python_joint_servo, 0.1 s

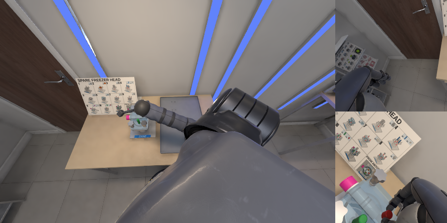R joints 5 20 -22 118 -9 -93 54, 468 -229 206, 1 1 -100, 86 -51 0, 5, tips 16 32 124, 16 59 125, 7 45 63, -10 42 56, -22 42 51. L joints 14 69 29 118 75 -103 18, 415 449 536, 0 0 -100, -100 0 0, 96, tips 15 12 123, 21 -106 124, 4 -106 125, -13 -107 122, -28 -104 102. Torso joints 902. Base. Head -48 56. Camera 97 -52 800, 37 -41 -83, -74 -67 0
right.servo_j([0.085, 0.355, -0.376, 2.067, -0.156, -1.621, 0.940])
right.gripper.move(0.005)
right.move_thumb(0.016, 0.032, 0.124)
right.move_index(0.016, 0.059, 0.125)
right.move_middle(0.007, 0.045, 0.063)
right.move_ring(-0.010, 0.042, 0.056)
right.move_little(-0.022, 0.042, 0.051)
left.servo_j([0.250, 1.209, 0.504, 2.067, 1.312, -1.798, 0.307])
left.gripper.move(0.096)
left.move_thumb(0.015, 0.012, 0.123)
left.move_index(0.021, -0.106, 0.124)
left.move_middle(0.004, -0.106, 0.125)
left.move_ring(-0.013, -0.107, 0.122)
left.move_little(-0.028, -0.104, 0.102)
torso.move(0.902)
base.move(0.000, 0.000, 0.000)
head.move(-0.839, 0.985)

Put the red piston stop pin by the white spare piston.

right.servo_j([0.084, 0.355, -0.376, 2.064, -0.157, -1.617, 0.941])
right.gripper.move(0.002)
right.move_thumb(0.015, 0.032, 0.124)
right.move_index(0.016, 0.058, 0.125)
right.move_ring(-0.011, 0.042, 0.056)
right.move_little(-0.021, 0.042, 0.051)
left.servo_j([0.250, 1.209, 0.503, 2.067, 1.312, -1.797, 0.308])
